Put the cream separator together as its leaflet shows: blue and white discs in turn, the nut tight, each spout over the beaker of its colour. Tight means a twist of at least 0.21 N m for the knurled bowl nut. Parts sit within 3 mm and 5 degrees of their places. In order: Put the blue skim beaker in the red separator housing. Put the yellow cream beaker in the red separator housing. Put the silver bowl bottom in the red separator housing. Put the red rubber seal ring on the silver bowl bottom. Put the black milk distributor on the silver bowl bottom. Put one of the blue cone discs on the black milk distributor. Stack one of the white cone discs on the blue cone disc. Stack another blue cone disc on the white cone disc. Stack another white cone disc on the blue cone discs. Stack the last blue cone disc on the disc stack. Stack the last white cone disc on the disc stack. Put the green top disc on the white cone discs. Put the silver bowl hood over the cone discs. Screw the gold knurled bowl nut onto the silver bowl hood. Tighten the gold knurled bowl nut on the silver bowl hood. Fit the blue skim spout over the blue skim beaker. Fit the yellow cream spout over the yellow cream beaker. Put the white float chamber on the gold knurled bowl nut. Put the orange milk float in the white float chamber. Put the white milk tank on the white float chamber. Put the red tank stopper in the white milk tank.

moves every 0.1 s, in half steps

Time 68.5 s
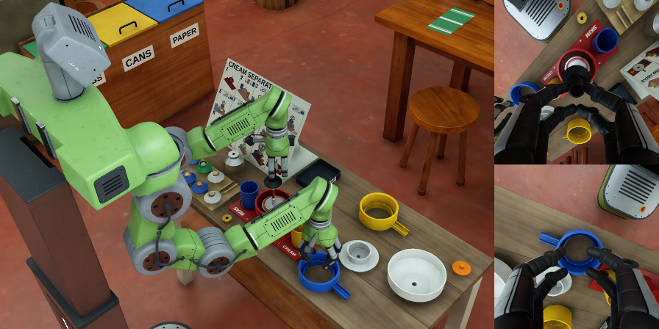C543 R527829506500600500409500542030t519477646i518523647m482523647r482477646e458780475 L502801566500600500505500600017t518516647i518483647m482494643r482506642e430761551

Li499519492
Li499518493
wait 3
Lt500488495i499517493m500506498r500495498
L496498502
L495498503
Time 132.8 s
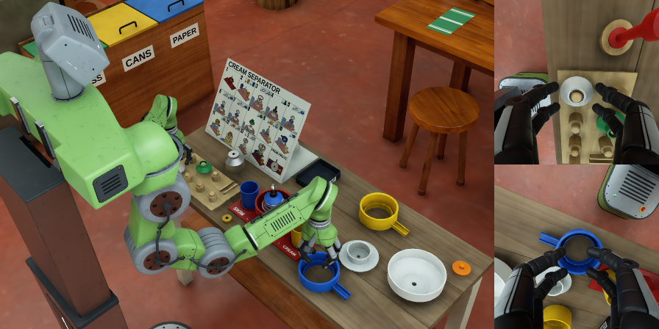C543 R527829506500600500409500542030t519477646i518523647m482523647r482477646e458780475 L412850632500600500575500567053t519535646i518466647m482466646r482534646e382787562

L498520499
L498508499
hold
hold
L500500500t500497500i500503500m500503500r500498500
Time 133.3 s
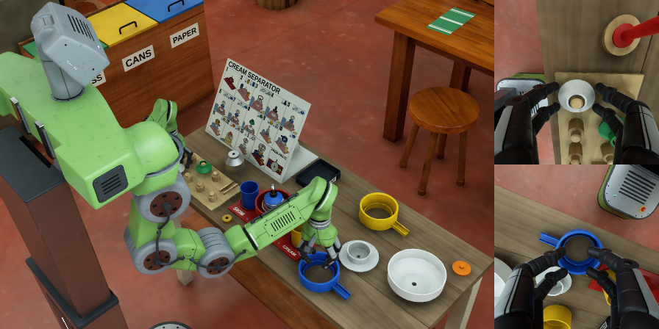C543 R527829506500600500409500542030t519477646i518523647m482523647r482477646e458780475 L412852632500600500575500566053t519535646i518466647m482466646r482534646e381787562

L500502500t500495500i500505500m500505500r500495500
Lt500495500i500505500
Lt500495500i500505500m500505500r500496500
Lt500498500i500503500m500503500
Lt500494499i500510498m500510498r500491499
Lt500489497i500516496m500516496r500485496
Lt500488496i500518495m500517495r500483495
Lm500516496r500484496
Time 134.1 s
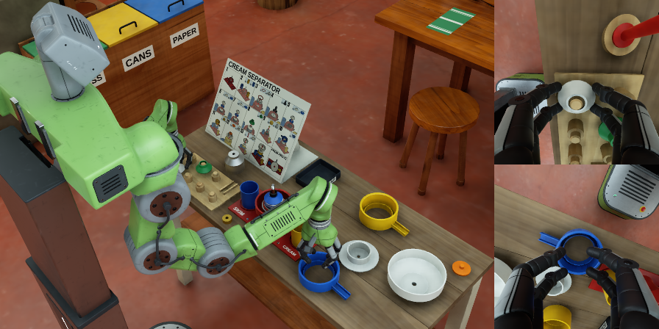C543 R527829506500600500409500542030t519477646i518523647m482523647r482477646e458780475 L412853632500600500575500566043t519529646i518470646m482471646r482529646e381787562

L498496499
L498486499
L498474499t499489498
L503464497
L508458491
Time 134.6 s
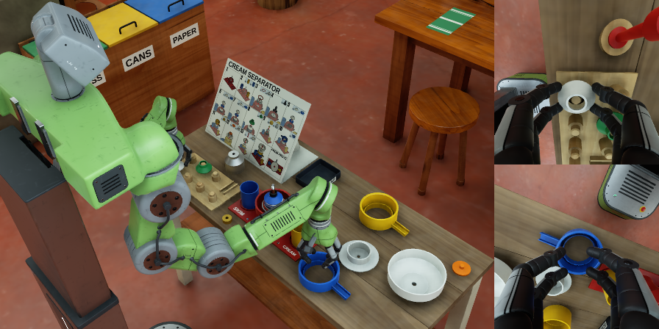C543 R527829506500600500409500542030t519477646i518523647m482523647r482477646e458780475 L412849632500600500575500566043t519529646i518470646m482471646r482529646e381787561

L528452477
L550448461
L567448447
L577448439
L579452436
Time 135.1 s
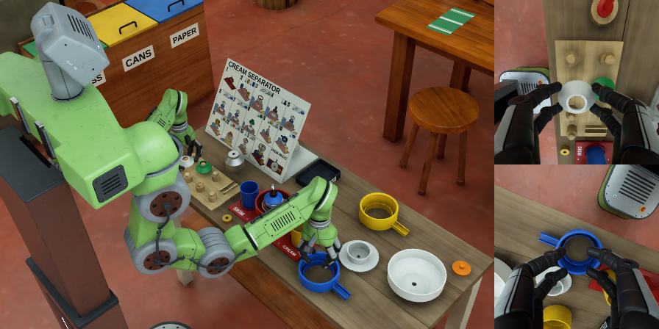C543 R527829506500600500409500542030t519477646i518523647m482523647r482477646e458780475 L425836622500600501575499566043t519529646i518470646m482471646r482529646e384784558

L581454435
L582458436
L583458435
L583460435
L583460435
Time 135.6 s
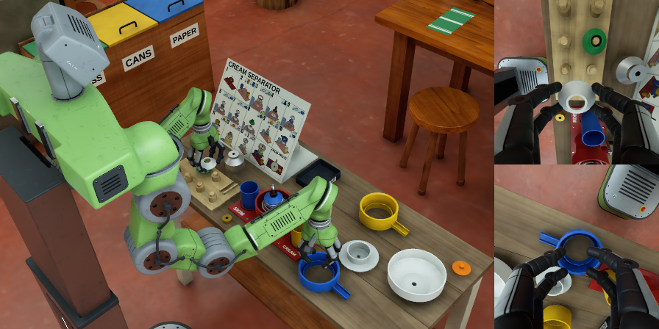C543 R527829506500600500409500542030t519477646i518523647m482523647r482477646e458780475 L446825606500600501575499566043t519529646i518470646m482471646r482529646e390781556

L582462436
L581464435
L582464433
L582466433500498500500
L585466433
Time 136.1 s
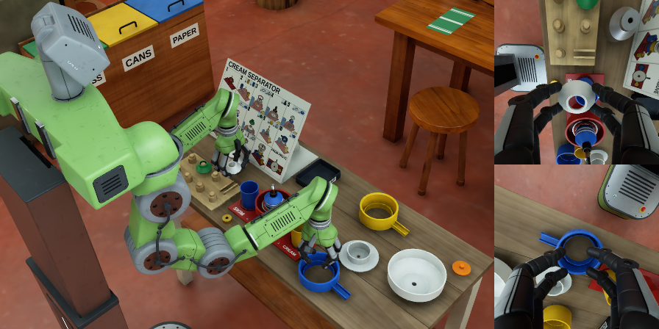C543 R527829506500600500409500542030t519477646i518523647m482523647r482477646e458780475 L466817591500600501575500566043t519529646i518470646m482471646r482529646e403776555

L585470433498500499500
L585472433
L583474435
L578480438
L569488446
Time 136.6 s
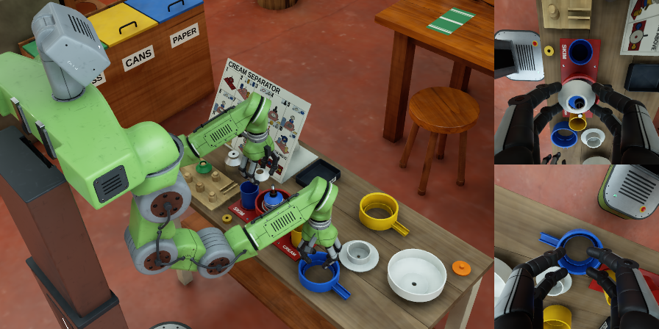C543 R527829506500600500409500542030t519477646i518523647m482523647r482477646e458780475 L490810573499600500574500567043t519529646i518470646m482471646r482529646e419769553

L548500460
L529508475
L512510489
hold
hold
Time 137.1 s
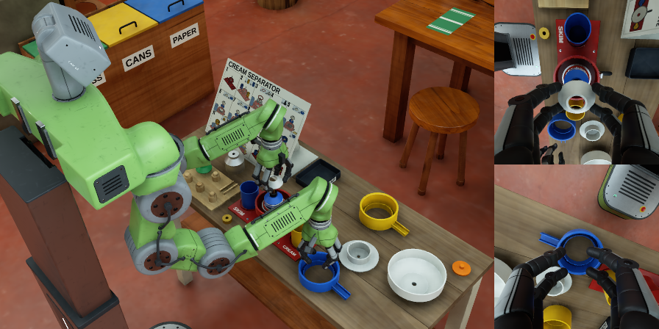C543 R527829506500600500409500542030t519477646i518523647m482523647r482477646e458780475 L498811566500600500574500567043t519529646i518470646m482471646r482529646e425768551

hold
hold
hold
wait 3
L493498502
hold
